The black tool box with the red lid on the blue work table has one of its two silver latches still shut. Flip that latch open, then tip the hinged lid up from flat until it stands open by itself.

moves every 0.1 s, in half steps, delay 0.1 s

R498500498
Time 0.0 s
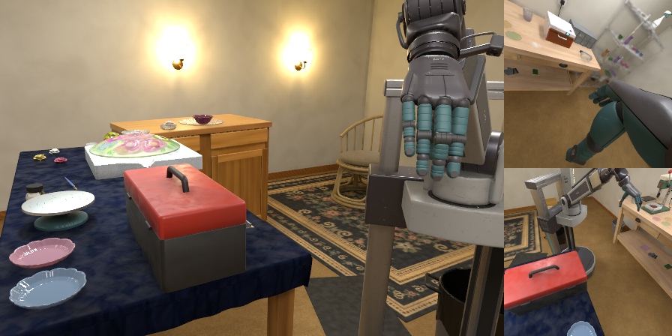C515 R560528370500600500472500404093t515490622i521603619m504605623r487605619l472601598e578491414

R491500505t500504500i500497501m500496500r500496500l500498501
R480500515500504500500t500507500i500494502m500493500r500493500l500495503
R466502532500506502500t500510500i500491503m500490500r500490500l500493504
R453502548500508502500t500501500i500499500m500499500r500495500l500496502
R441502564500510502500t500514501i500493502m500496501r500495500l501496502
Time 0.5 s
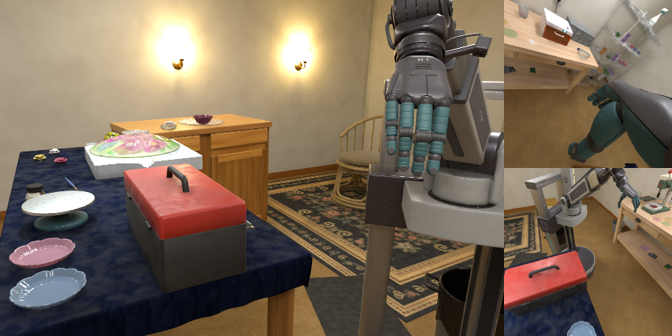C515 R555528375500600500469500405083t515498622i521596621m504597623r488597620l472596602e575491417

R431504577500512502500t500502500i500498500m500498500r500500499l500499500
R428506584501514504500t500503500i500496501m500496500r500497500l500498501
R431508588501514504500t500498499m500497499
R433508589500514502500t501512500i500493501m500498500
R435510591500512502500t502528497i499484502m500494500
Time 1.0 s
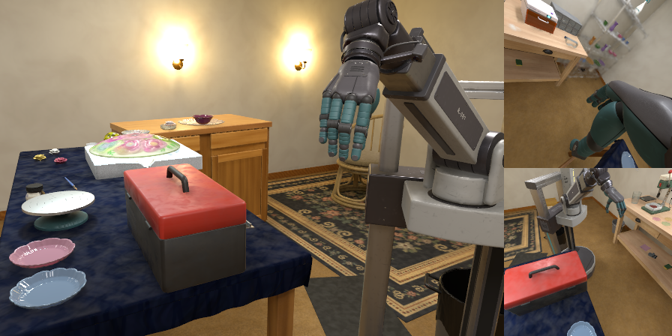C515 R538529396498600499458498409075t515503622i521593622m504594623r488593620l472593603e565492433

R437512591501512504500t500502500i500499500m500498500
R439512592499512504500t499489500i500506499m500501500
R441512592499514504500
R442514594499514504500
R444516594499512504500
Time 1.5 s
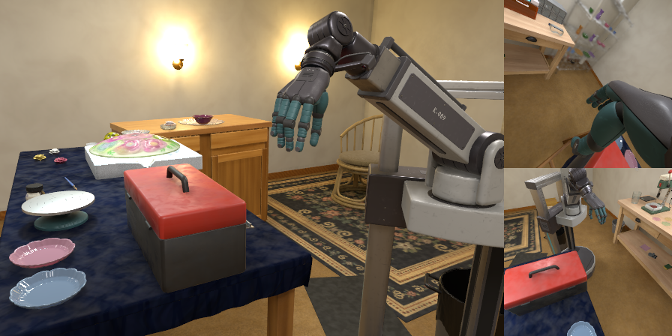C515 R522532421495600497448495415072t515505622i521592622m504593623r488593620l472593603e556496453

R446518595498512502500
R448518595498512502500
R448518597499514504500
R450520597499514504500
R452522596497512505500
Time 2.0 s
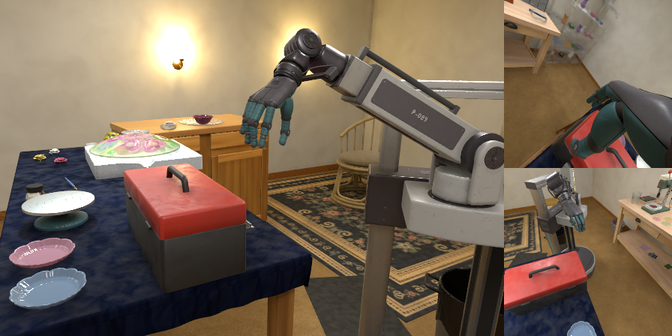C515 R508537447492600495439491421074t515503622i521592622m504593623r488593620l472593603e548500474

R454522596497512507500
R454524596495514507500
R456524596495514507500
R456528598495514505500
R458530598495514507500
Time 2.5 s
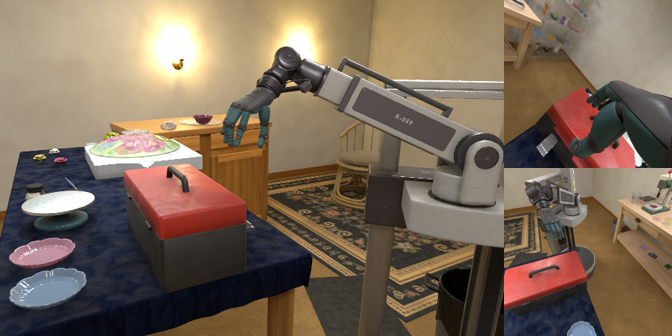C515 R495543473486599491431484429074t515503622i521592622m504593623r488593620l472593603e542507495

R460532597495514507500
R462534597493514509500
R462536597493514509500
R466540596491516509500
R468544594491518509500
